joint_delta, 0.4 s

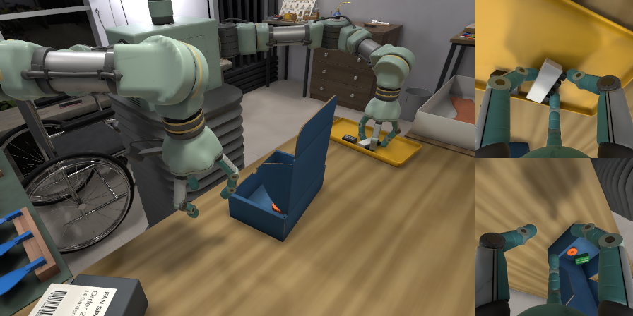R joints 117 48 -112 102 -96 98 89, 474 -245 146, -6 13 -99, -34 93 14, 58, tips 0 -37 146, 32 18 147, -32 19 146. L joints 93 49 -100 82 -117 98 48, 555 346 20, 0 0 -100, 71 70 0, 44, tips 0 29 146, 28 -17 147, -24 -13 145. Torso joints 263. Base. Camera 806 -463 485, -61 56 -56, 70 71 -5

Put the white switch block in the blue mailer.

R500500500501500500500501t500500500i500500500m500500500 L545510521629484565671485t500490497i486512494m511501497 B500500500
